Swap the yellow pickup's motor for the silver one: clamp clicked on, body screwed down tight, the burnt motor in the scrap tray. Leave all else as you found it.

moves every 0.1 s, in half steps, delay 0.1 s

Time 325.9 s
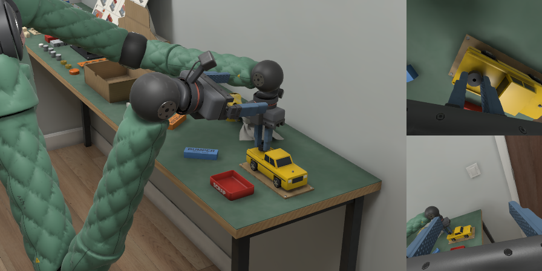C525 R523619563577520561557521421110e429721542 L544713689497600500570502429022e444664764

hold
hold
L498496501500500500500
hold
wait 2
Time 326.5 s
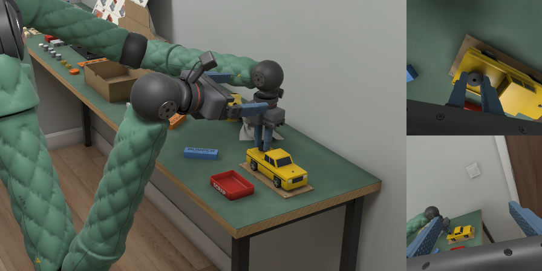C525 R523619563577520561557521421110e429721542 L544713689497600500570502429022e444664764

L497496502
hold
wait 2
L504492502501504497511
L511488503500508493500
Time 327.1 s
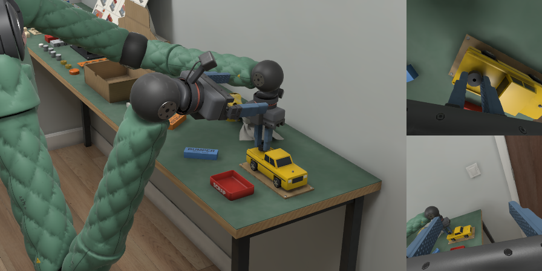C525 R523619563577520561557521421110e429721542 L544713689497600500570502429022e444664764

L508488502499518494500
L501496502499528498500
L498498501500532500500
L498496501500532500500
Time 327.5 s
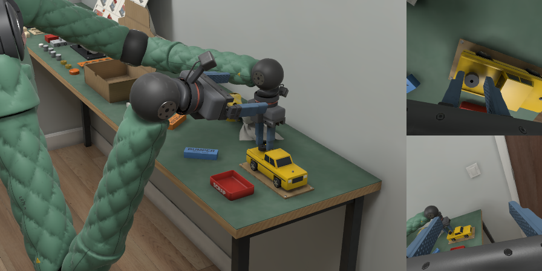C525 R523619563577520561557521421110e429721542 L545712689500600500558500419033e444662765

L498498501500532500500
L498498501500532500500
L497498502500532500500
L497496502500532500500
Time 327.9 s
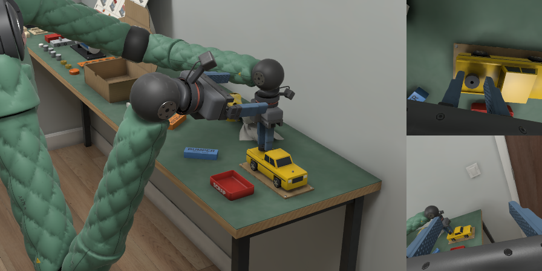C525 R523619563577520561557521421110e429721542 L546712689500600500537500407033e445660766

L497496499500532500500
L497496499499532498500
L497498502499532498500
L497498502500532500500
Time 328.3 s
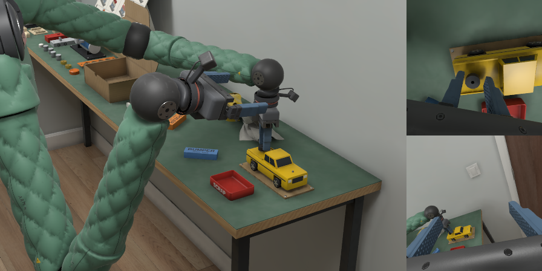C525 R523619563577520561557521421110e429721542 L545712689500600500513500401033e446657767

L498498501500532500500
L498498501500532500500
L497498502500530500500
L497498502500530500500
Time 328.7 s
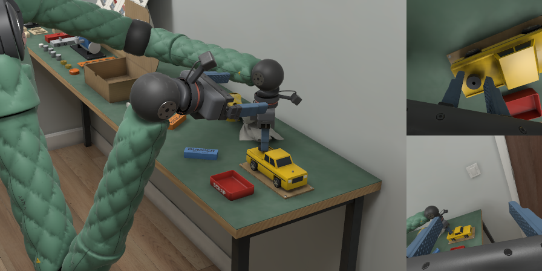C525 R523619563577520561557521421110e429721542 L546712689500600500489500401033e447655768

L498498501500532500500
L498496501500532500500
L498496501500532500500
L497498502500532500500
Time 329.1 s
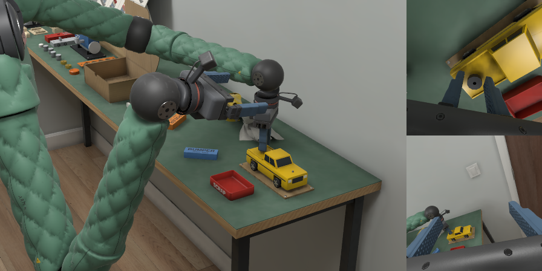C525 R523619563577520561557521421110e429721542 L546712689500600500466500406033e448652769

L497498502500532500500
L498498501500530500500
L497498499500532500500
L497498499500532500500
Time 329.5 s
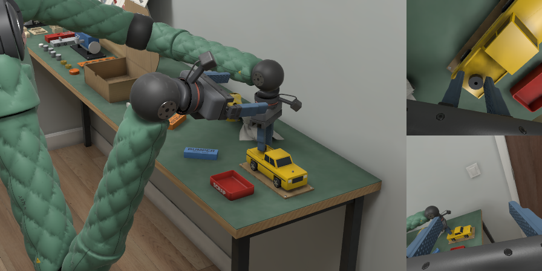C525 R523619563577520561557521421110e429721542 L546713689500600501445500417033e448650770

L498496501499532498500
L498496501499532498500
L497498502500532500500
L497498502500532500500
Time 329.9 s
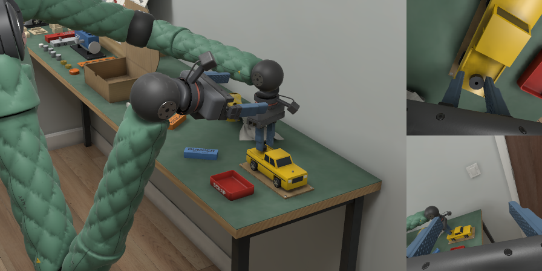C525 R523619563577520561557521421110e429721542 L546713689501600500426501433033e449648771

L498498501500532500500
L498498501500532500500
L498498501500532500500
L498498504500532500500
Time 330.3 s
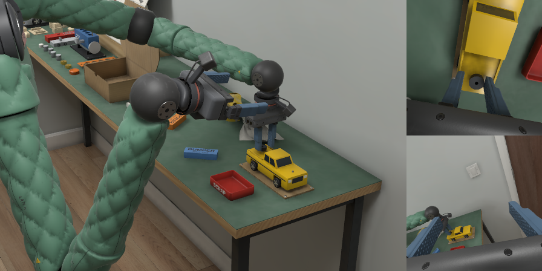C525 R523619563577520561557521421110e429721542 L545713689500600500412500452033e450646771

L498498504500532500500
L499498503500530500500
L498498501500518500500
hold
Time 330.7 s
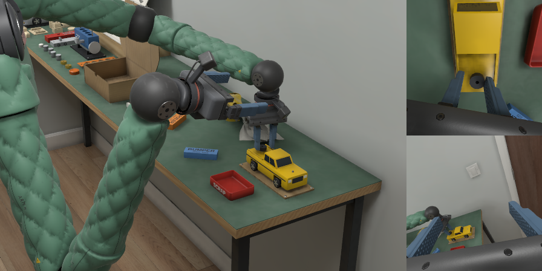C525 R523619563577520561557521421110e429721542 L545713689500600500404500473034e450644771

hold
L498496501500500500478
hold
hold
L507496505
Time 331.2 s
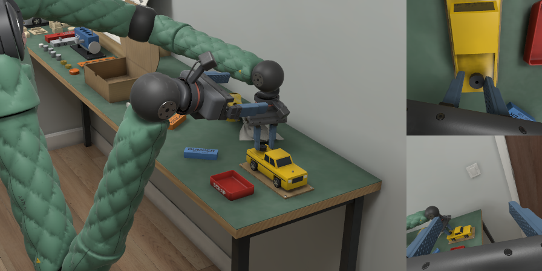C525 R523619563577520561557521421110e429721542 L544713689498600500403498474024e450644772

L507496505501496497500
L507496505501478497500
L507496505501460497500
L507496505502450496500
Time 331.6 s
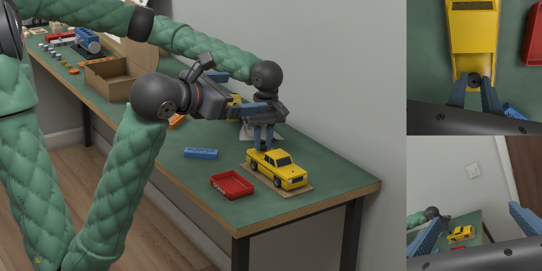C525 R523619563577520561557521421110e429721542 L544713689498600500405498468022e450645771

L507496505502448496500
L507494505500450496500
L507494505500450496500
L506494503501448495500
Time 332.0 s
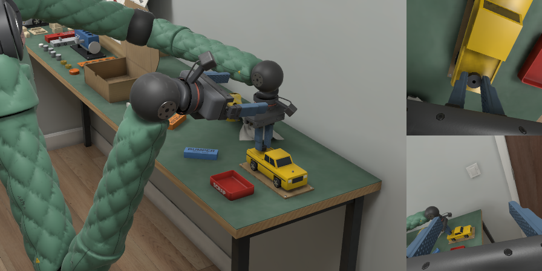C525 R523619563577520561557521421110e429721542 L544713689498600500423499436022e449647771

L506494503502448496500e499520487
L506494503501450497500
L506494503500450496500
L506494503500448496500
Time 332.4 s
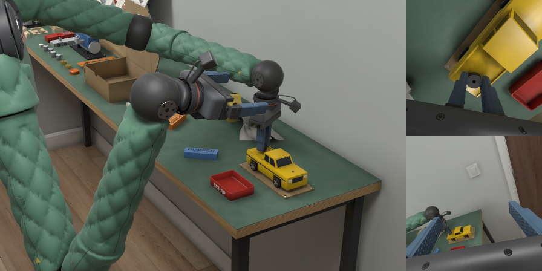C525 R523619563577520561557521421110e429721542 L544713689498600500451499413022e448651769

L506494503500448496500
L506492503502446496500
L506492503502448496500
L505492501500448496500
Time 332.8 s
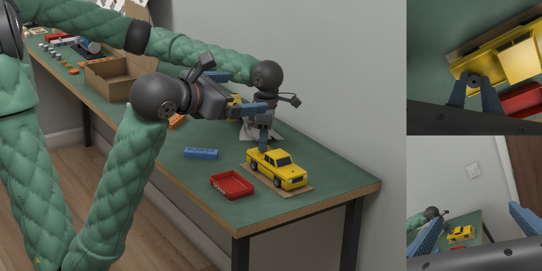C525 R523619563577520561557521421110e429721542 L544713689498600500487500401022e447654768

L505492501500452496500
L505488501500470496500
L505486501
hold
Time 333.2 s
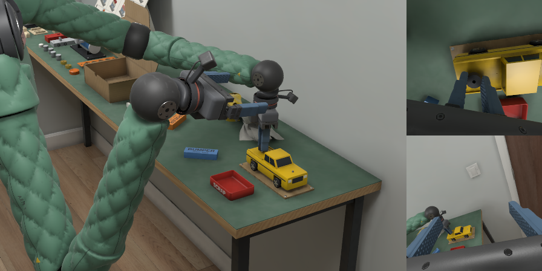C525 R523619563577520561557521421110e429721542 L544713689498600500518500402022e446657767

hold
L497496502500500500500
hold
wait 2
L503492501501504497511
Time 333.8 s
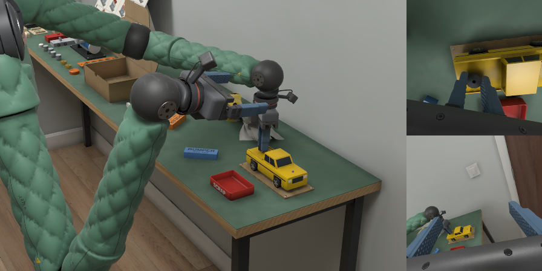C525 R523619563577520561557521421110e429721542 L544713689498600500519500402022e446657768

L505486501501508497500
L507486500501516497500
L503490501501522497500
L497498499501522497500
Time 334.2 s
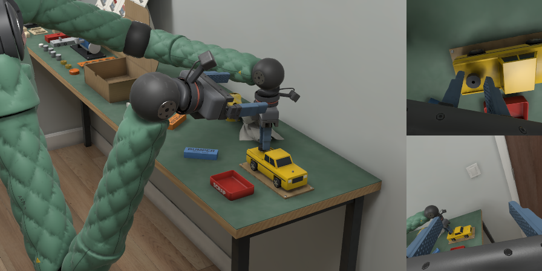C525 R523619563577520561557521421110e429721542 L546712689499600500510500401033e447656768

L497498502499524498500
L497498502500524500500
L497498502500524500500
L497498499500524500500
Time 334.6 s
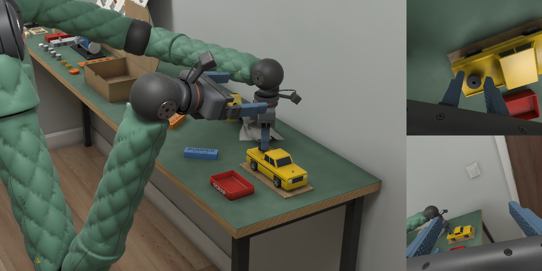C525 R523619563577520561557521421110e429721542 L546712689500600500492500400033e447654769

L498498501500524500500
L498496501500524500500
L497496502500524500500
L497496502500524500500
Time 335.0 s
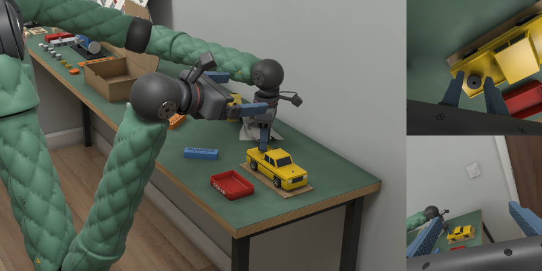C525 R523619563577520561557521421110e429721542 L546712689500600500474500403033e447653769

L498498501500522500500
L498498501500522500500
L497498499500524500500
L497498502500524500500
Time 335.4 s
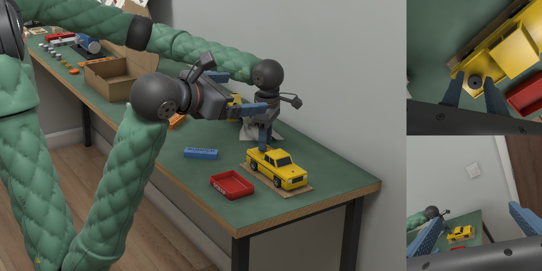C525 R523619563577520561557521421110e429721542 L546712689500600501458501409033e448651770

L497498502500524500500
L498498501500524500500
L497496499500524500500
L498496501499524498500
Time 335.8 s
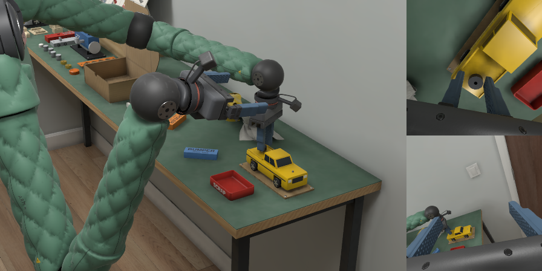C525 R523619563577520561557521421110e429721542 L545712689500600501442500419033e449649770

L498496501499524498500
L497498502500524500500
L497498502500524500500
L497500502500524500500
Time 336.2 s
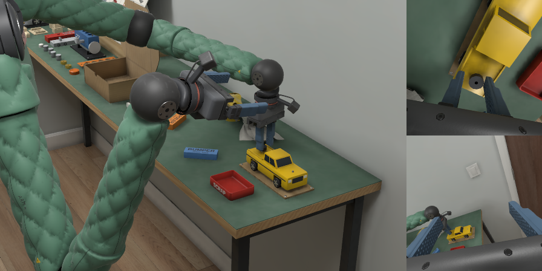C525 R523619563577520561557521421110e429721542 L546712689500600500428501430033e449648771

L498498501500524500500
L498498501500524500500
L498498501500522500500
L498498504500522500500
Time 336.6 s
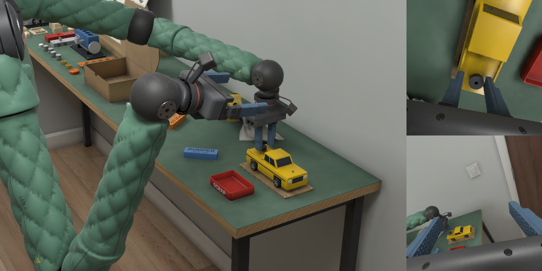C525 R523619563577520561557521421110e429721542 L545713689500600500417500444033e449646771

L498498504500524500500
L499498503500524500500
L499498503500524500500
L499498503502524499500
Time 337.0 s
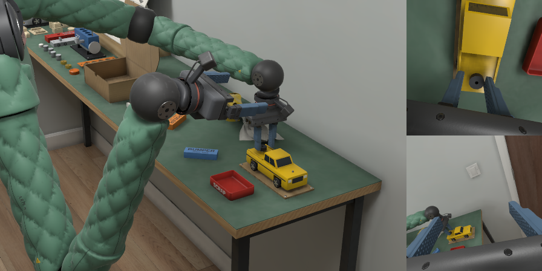C525 R523619563577520561557521421110e429721542 L545713689500600500408500460034e450645771

L499498503502524499500
L499498503500524500500
L499498503499522498500
L499498503501514497500
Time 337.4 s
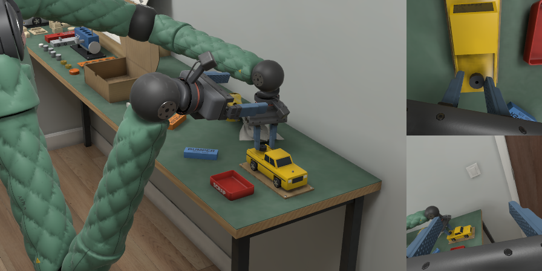C525 R523619563577520561557521421110e429721542 L545713689499600500403499477034e451644771

hold
hold
L499498503500500500478
hold
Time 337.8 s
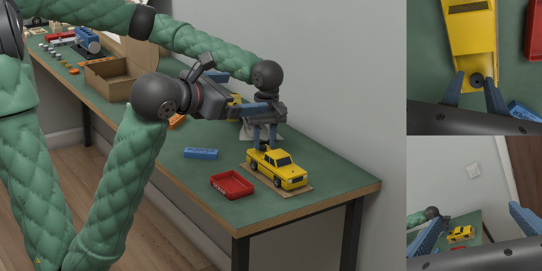C525 R523619563577520561557521421110e429721542 L545713689500600500402500481034e451643772

hold
hold
L508498502501494497500
L508498502501478497500
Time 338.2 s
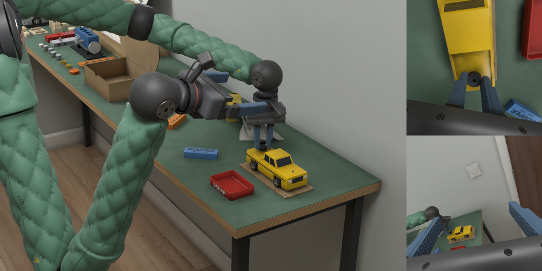C525 R522619563577520561557521421110e429721542 L544713689499600500402499481022e450643772

L508498502500460496500
L508498502500450496500
L508496502500448496500
L510496501500448496500
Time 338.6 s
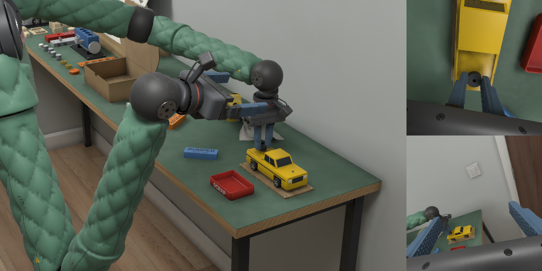C525 R523619563577520561557521421110e429721542 L544713689498600500411498454022e450645771

L510496501500448496500
L510496501501448495500
L510496501501448495500
L510496501500448496500
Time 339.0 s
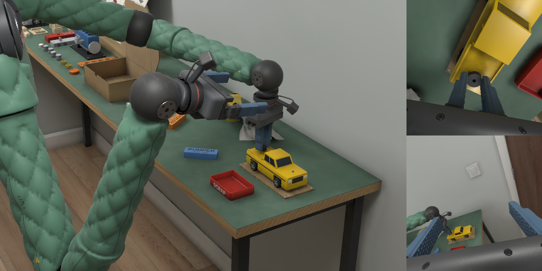C525 R523619563577520561557521421110e429721542 L544713689498600500434499425022e449648770

L510496501500448496500
L508494502500448496500
L508494502501446495500e496524489
L508494502501448495500
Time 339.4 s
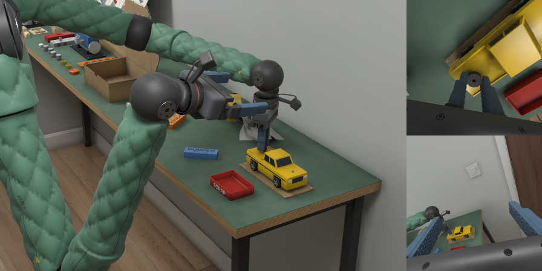C525 R523619563577520561557521421110e429721542 L544713689498600500466499406022e448651769

L510494501499448494500
L510494501499448494500
L508492502501452495500
L508490502501468495500
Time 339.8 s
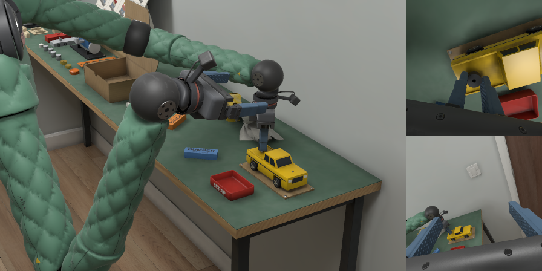C525 R523619563577520561557521421110e429721542 L544713689498600500503500400022e447655768

L508488502
hold
hold
L497496502500500500500
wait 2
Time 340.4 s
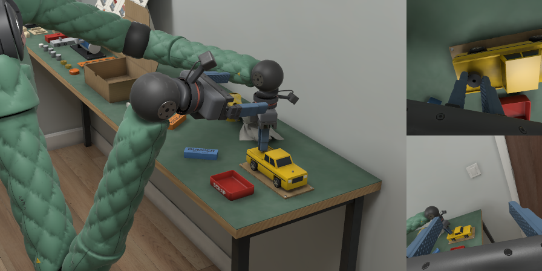C525 R523619563577520561557521421110e429721542 L544713689498600500512500401022e446657768

hold
hold
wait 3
L501492502501504497511
L507488500500508496500
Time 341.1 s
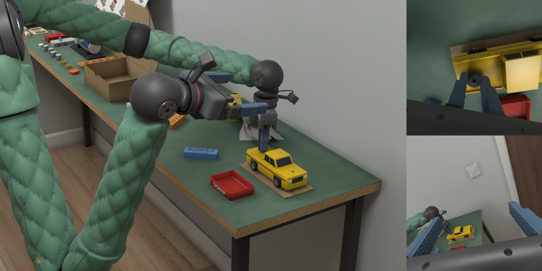C525 R523619563577520561557521421110e429721542 L544713689498600500512500401022e446657768

L508488502500514496500
L501494502501520497500
L498498501500524500500
L498498501500524500500
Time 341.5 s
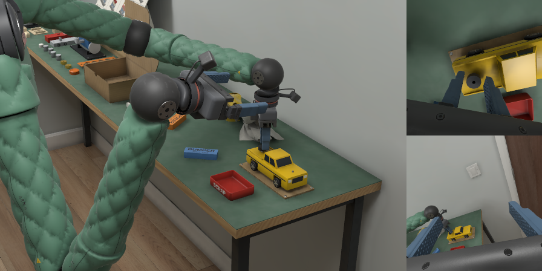C525 R523619563577520561557521421110e429721542 L545712689500600500502500400033e447655769

L496498500500524500500
L496498500500524500500
L498498501500524500500
L498498501500524500500
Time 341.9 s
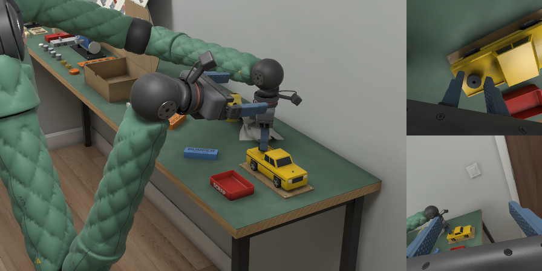C525 R523619563577520561557521421110e429721542 L545712689500600500483500401033e447653769

L497496502500524500500
L497496502500524500500
L498498501500524500500
L498498501500524500500
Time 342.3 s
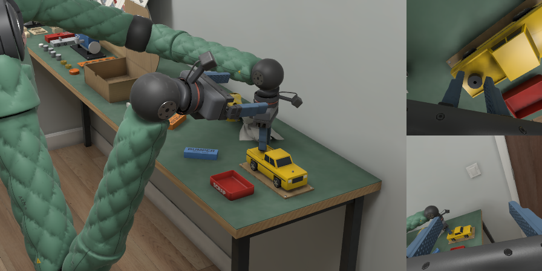C525 R523619563577520561557521421110e429721542 L545712689500600500466500406033e448651770

L497498502500524500500
L497498502500524500500
L497498499499524498500
L497496499499524498500
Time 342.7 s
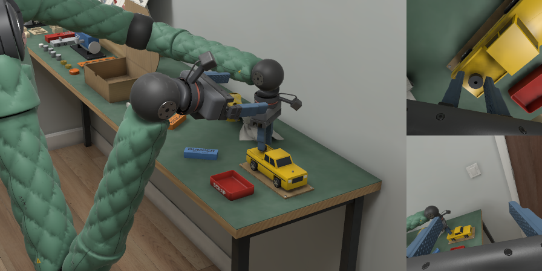C525 R523619563577520561557521421110e429721542 L545712689500600501449500414033e448650770

L498496501500524500500
L498496501500524500500
L498498501500524500500
L497498502500522500500
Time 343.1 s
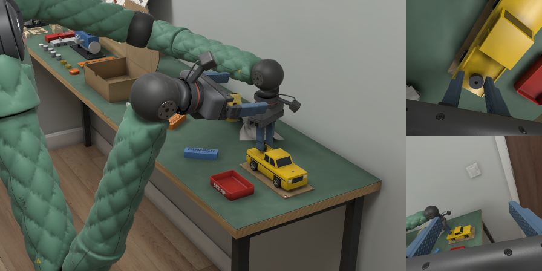C525 R523619563577520561557521421110e429721542 L546712689500600500434501424033e449648771

L497498502500522500500
L497498502500524500500
L498498501500524500500
L498498501500524500500
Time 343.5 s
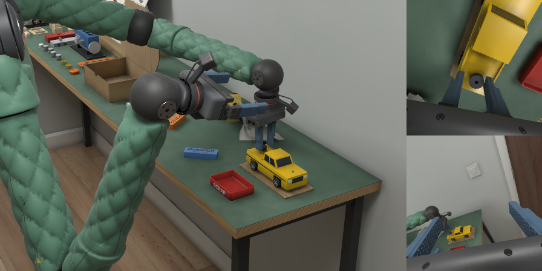C525 R523619563577520561557521421110e429721542 L545712689500600500422500437033e449647771

L498498501500524500500
L499498503500524500500
L498498504500524500500
L498498504500524500500
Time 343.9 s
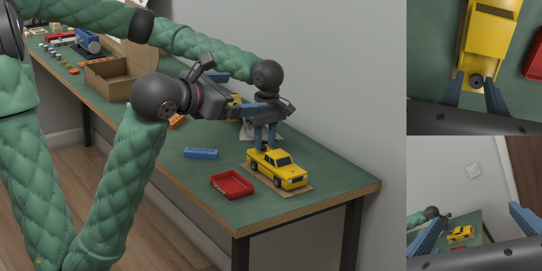C525 R523619563577520561557521421110e429721542 L545712689500600500412500452034e450645771

L499498503500524500500
L499498503502524499500
L499500503501524497500
L499500503499524498500
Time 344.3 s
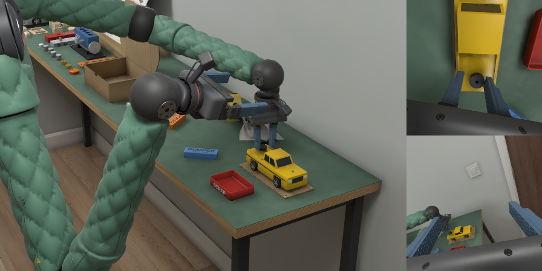C525 R523619563577520561557521421110e429721542 L545712689500600500405500468034e450644771

L499500503500524500500
L499498503502522499500
L498498501502514499500
hold
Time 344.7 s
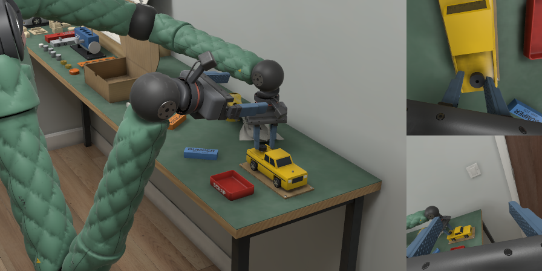C525 R523619563577520561557521421110e429721542 L545713689500600500401500485034e451643772

hold
L498498501499500498478
hold
hold
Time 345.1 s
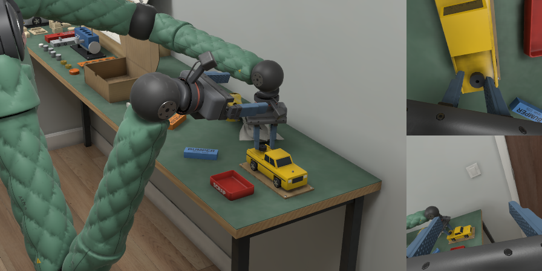C525 R523619563577520561557521421110e429721542 L545713689500600500401500488032e451642772

L508496502
L508496502499496498500
L508496502501478497500
L508496502501460497500
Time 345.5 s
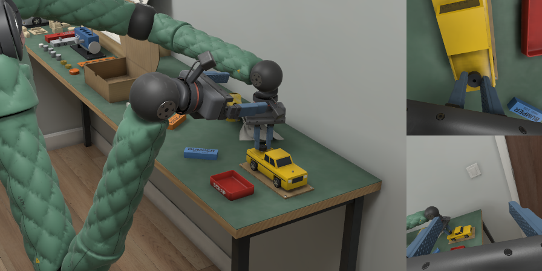C525 R523619563577520561557521421110e429721542 L544713689499600500401499485022e451643772

L508496502500450496500
L508496502500448496500
L508494502500450496500
L508494502500448496500
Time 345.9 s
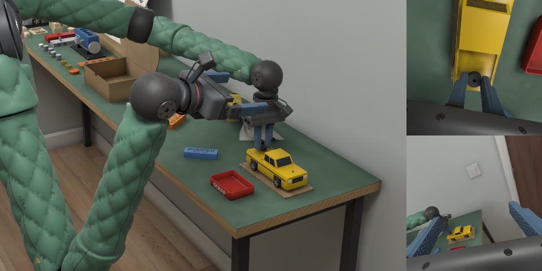C525 R523619563577520561557521421110e429721542 L544713689498600500412499452022e450645771

L508494502500448496500
L510494501500448496500
L510494501501448497500
L510494501502448496500
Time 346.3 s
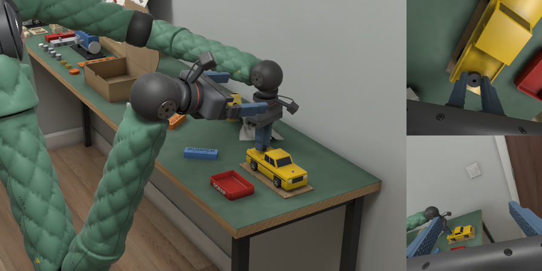C525 R523619563577520561557521421110e429721542 L544713689498600500436499423022e449648771

L508494502501448495500
L508492502499448494500
L508492502500448496500
L508492502501448495500e496524486
